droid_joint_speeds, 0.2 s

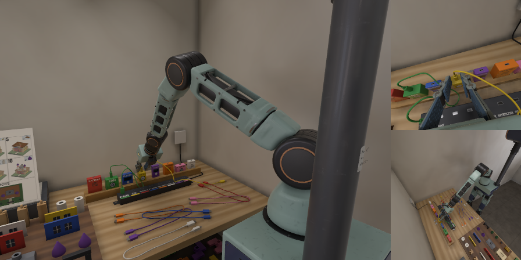R joints -19 54 -19 88 -24 -6 43, 780 50 105, 71 -5 -70, -7 -100 0, 28. Torso joints 434. Camera -192 448 518, 78 -58 -22, -59 -80 0

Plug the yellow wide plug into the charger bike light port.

[-0.06, -0.23, -0.03, 0.27, -0.02, -0.02, -0.04, 0.80, 0.001]
